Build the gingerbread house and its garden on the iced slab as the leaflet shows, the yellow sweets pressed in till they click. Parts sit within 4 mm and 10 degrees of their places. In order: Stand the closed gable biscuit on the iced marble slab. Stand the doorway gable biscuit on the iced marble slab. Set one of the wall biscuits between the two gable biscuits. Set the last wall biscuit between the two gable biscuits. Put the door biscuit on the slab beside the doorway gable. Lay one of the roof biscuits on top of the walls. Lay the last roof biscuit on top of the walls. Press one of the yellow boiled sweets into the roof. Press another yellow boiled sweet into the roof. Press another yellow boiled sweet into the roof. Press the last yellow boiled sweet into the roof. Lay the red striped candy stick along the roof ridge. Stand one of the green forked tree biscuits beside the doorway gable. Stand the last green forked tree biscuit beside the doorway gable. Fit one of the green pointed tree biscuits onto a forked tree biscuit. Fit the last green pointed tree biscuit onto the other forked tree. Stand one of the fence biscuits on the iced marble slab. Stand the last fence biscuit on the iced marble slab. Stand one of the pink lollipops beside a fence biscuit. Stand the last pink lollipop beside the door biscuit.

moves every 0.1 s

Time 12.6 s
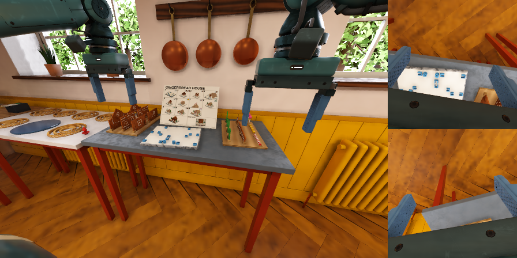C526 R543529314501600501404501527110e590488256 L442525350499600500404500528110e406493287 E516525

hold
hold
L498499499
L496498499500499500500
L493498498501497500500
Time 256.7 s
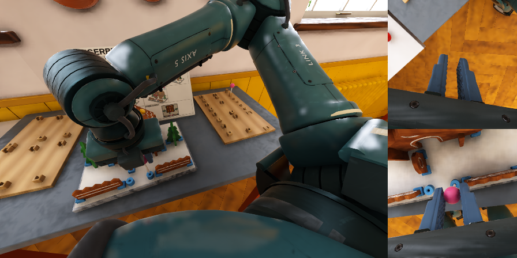C543 R470568294490596525593501536022e530503331 L376521244500600500580500440015e388500178 E468543

R500504500498500500500
R500505500498500500500
R500505500
R500505500
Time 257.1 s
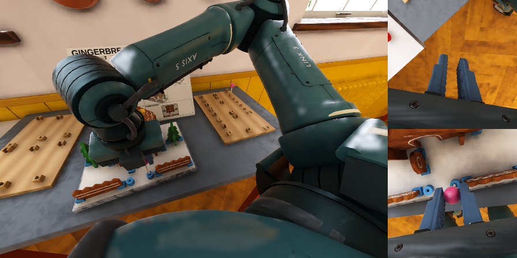C543 R470570294490597522593502536022e530504332 L376521244500600500580500440015e388500178 E468543

R501505500
R501505501
R501505501
R501506501
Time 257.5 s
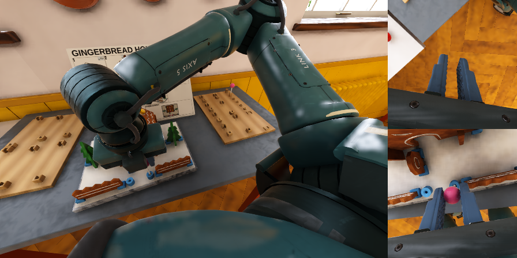C543 R470572294490597522593502536022e530505333 L376521244500600500580500440015e388500178 E468543

R501505501
R501504500
hold
hold
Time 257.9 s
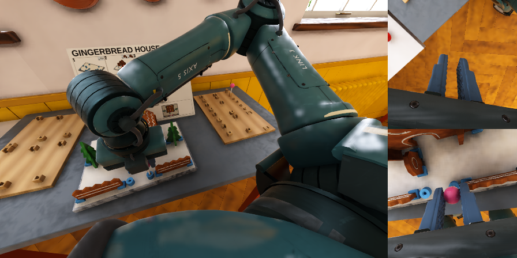C543 R470574294489597522593502536022e530506333 L376521244500600500580500440015e388500178 E468543

R501501500500499499510
hold
hold
hold
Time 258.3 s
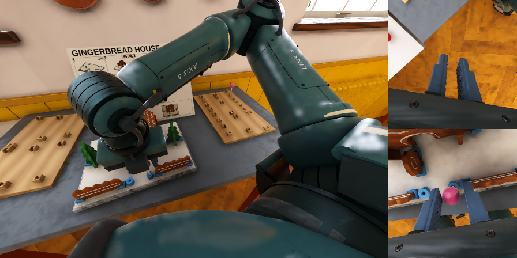C543 R470574294490597522593501537032e530506333 L376521244500600500580500440015e388500178 E468543

hold
hold
hold
R501490498
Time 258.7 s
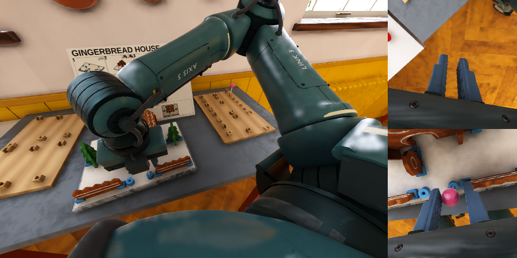C543 R470574294490597522593501537032e530506333 L376521244500600500580500440015e388500178 E468543

R502480496
R502473496
R504472501500501500500
R513477516500503500500
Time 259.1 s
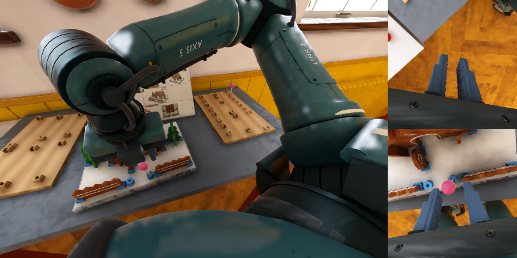C543 R472563294490597523593501536032e533502331 L376521244500600500580500440015e388500178 E468543

R521484532500505500500
R522492542500505500500
R520499546500505499500
R519502547501506499500
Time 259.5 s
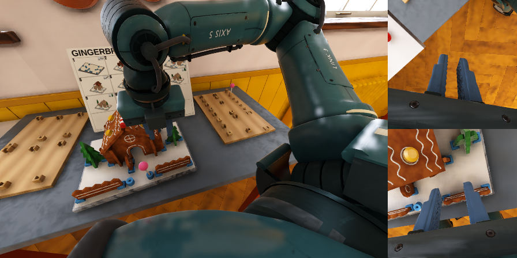C543 R480559311492597523596501529032e551506335 L376521244500600500580500440015e388500178 E468543

R521502547501506500500e537513501
R526501544501505500500e539513498
R531501540501505500500e540515496
R534502538500506500500e539515493
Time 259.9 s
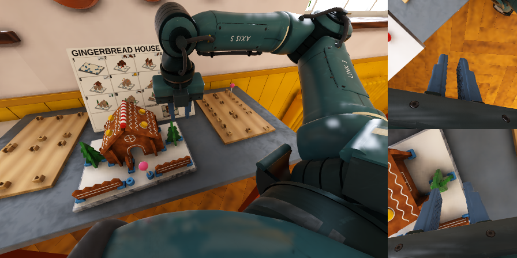C543 R489559328493597524598501522032e568513335 L376521244500600500580500440015e388500178 E468543

R535502538500506499500
R535501538501506499500
R533501539501506500500
R531502540501506500500
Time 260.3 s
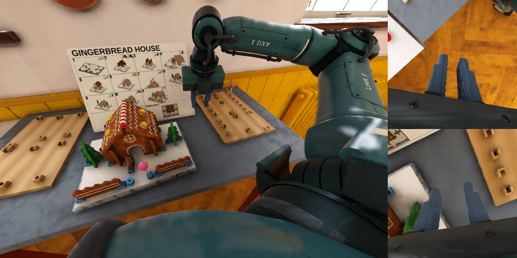C543 R506560347496597525599501512032e583520331 L376521244500600500580500440015e388500178 E468543

R530502542501506499500
R529502543500506499500
R528502543500506500500
R528501542501506500500
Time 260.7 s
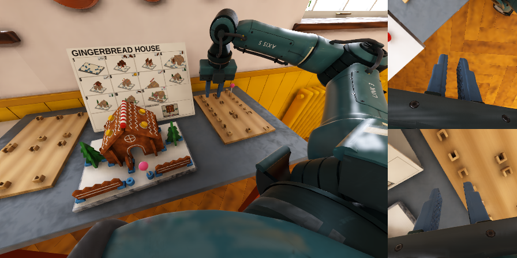C543 R519561367498597525600501503032e589525328 L376521244500600500580500440015e388500178 E468543

R528501542501506500500e505502497
R528501543501506500500e501499499
R528501543501506499500
R528501543501506499500
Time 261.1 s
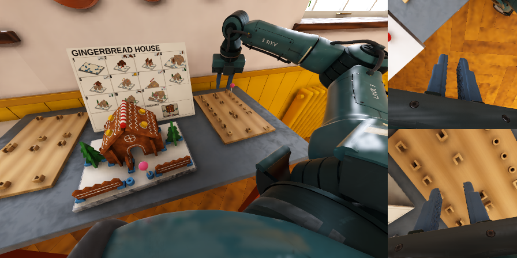C543 R531561386501597525600501494032e589525328 L376521244500600500580500440015e388500178 E468543

R528501543501506500500
R527501542502505500500
R526503541502505500500
R521506533501505500500
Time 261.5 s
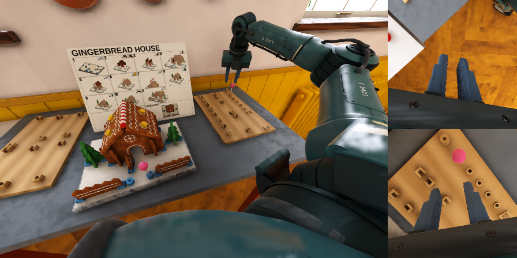C543 R543562405503597526599501485032e585525331 L376521244500600500580500440015e388500178 E468543

R514508524
R506505513501501500500
hold
hold
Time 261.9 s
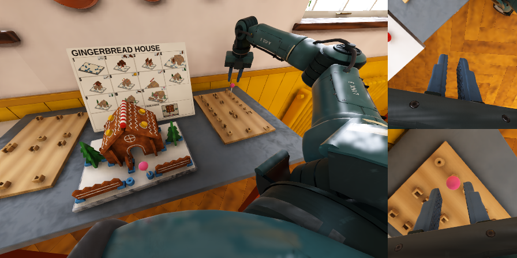C543 R547564411504596526598501482032e582526333 L376521244500600500580500440015e388500178 E468543

hold
R500500500
hold
R501505501500501500500
R502514503
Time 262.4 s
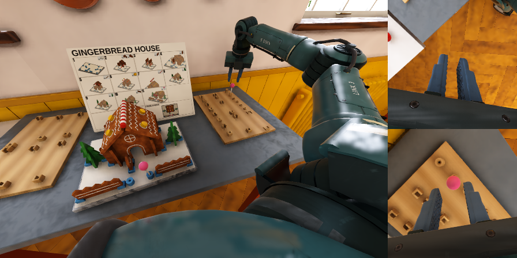C543 R547565411504596526598501482032e582526333 L376521244500600500580500440015e388500178 E468543

R502520505
R502521505
R501515504
R500507502
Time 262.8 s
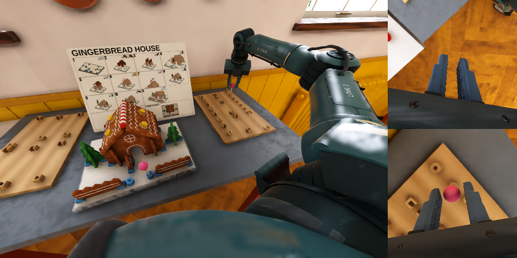C543 R548573413504596526598501481032e582529333 L376521244500600500580500440015e388500178 E468543

hold
hold
hold
R500500500500500500488
hold
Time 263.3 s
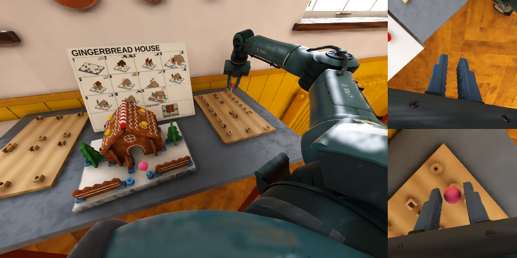C543 R548573413504596526598501482027e582529333 L376521244500600500580500440015e388500178 E468543

hold
hold
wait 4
R500495500
R500487500e498492500
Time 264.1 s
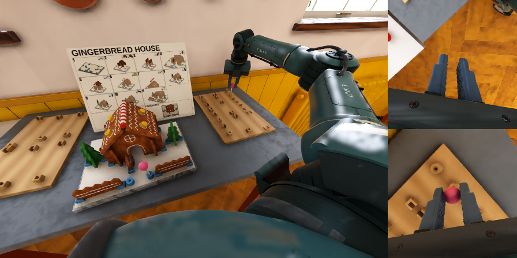C543 R548573413504596526598501482022e582529333 L376521244500600500580500440015e388500178 E468543

R500480499
R499477499
R494477492500499500500
R484477480500498500500
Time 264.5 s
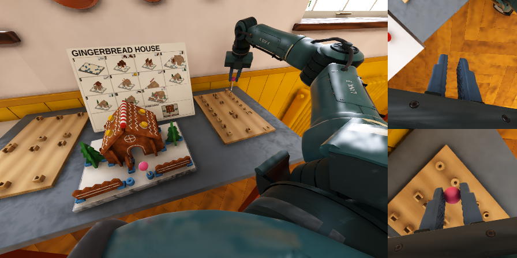C543 R547563412504596526598501482022e581525333 L376521244500600500580500440015e388500178 E468543

R476481468500496500500
R472488462500495500500
R469493460500495500500
R468495459499495500500
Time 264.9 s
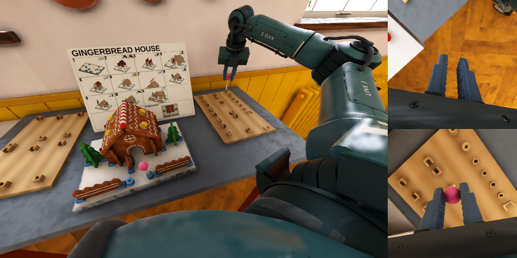C543 R535557396502596528599501489022e586524330 L376521244500600500580500440015e388500178 E468543

R468495458499494500500e503495497
R468495458499494500500
R468494458499495500500
R468494458499495501500
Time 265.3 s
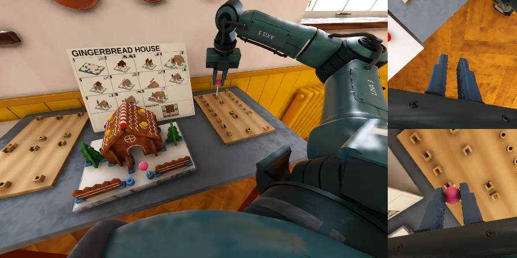C543 R522555377501596527600500497022e586522329 L376521244500600500580500440015e388500178 E468543

R468495458499494501500
R468495458499494500500
R467494458499495500500e484487505
R467494458500495500500e482483504
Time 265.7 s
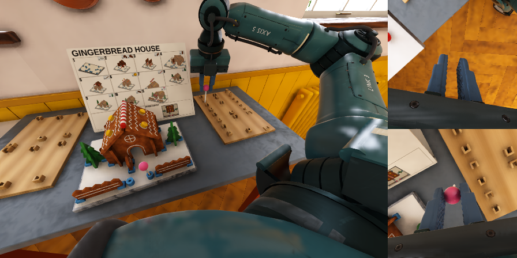C543 R508552358498596527600501505022e581518331 L376521244500600500580500440015e388500178 E468543

R468494458500494500500
R468494459499494500500
R468495459499495500500
R468495459499495501500
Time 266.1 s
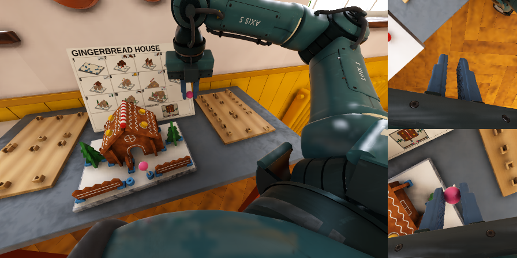C543 R494550340496596527599500514022e570511333 L376521244500600500580500440015e388500178 E468543

R468494459499494501500
R469494459500494500500e465480499
R469494459500495500500
R468494458499495500500
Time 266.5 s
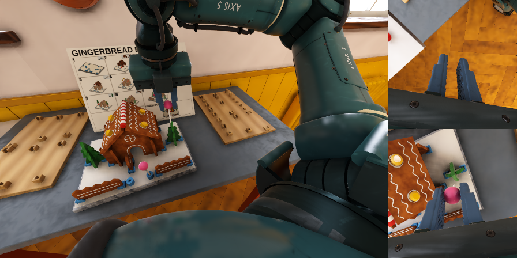C543 R481547321494596527598500522022e555503333 L376521244500600500580500440015e388500178 E468543

R468495459499494500500
R468496459500494501500
R469501459500495501500
R470510461500495500500
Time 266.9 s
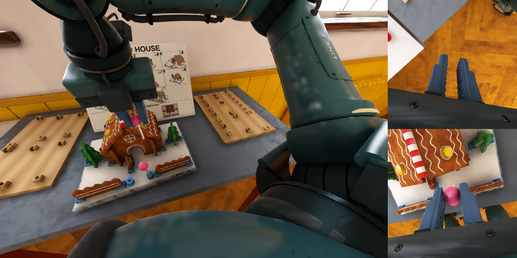C543 R467547303492596526595500530022e536497329 L376521244500600500580500440015e388500178 E468543

R474523466499495500500e462497489
R480535473499496500500
R487541483
R493541492500499501500
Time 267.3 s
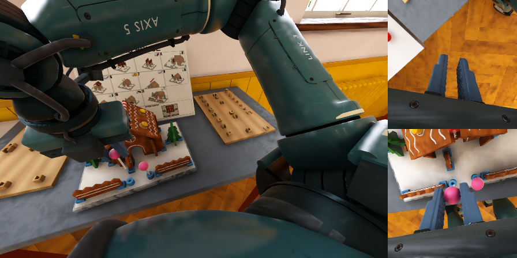C543 R458560291491596525594500535022e520498325 L376521244500600500580500440015e388500178 E468543

R497530497
R500513499
R500503500
R500500500
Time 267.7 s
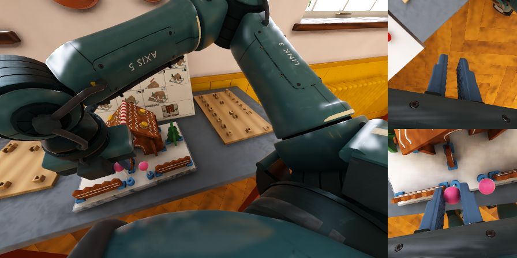C543 R458568290490596525593501536022e518501326 L376521244500600500580500440015e388500178 E468543

hold
R500500500
R501503500499499500500
R501505499
R501505500
R501504500
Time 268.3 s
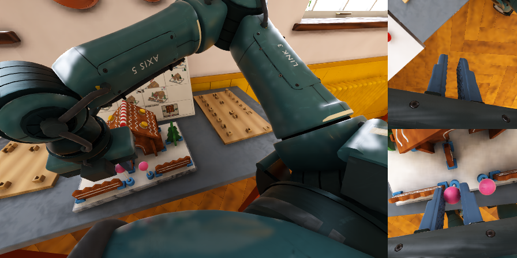C543 R458570289490597524593501537022e518502327 L376521244500600500580500440015e388500178 E468543

R501505500
R501506500
R501506501
R501505501
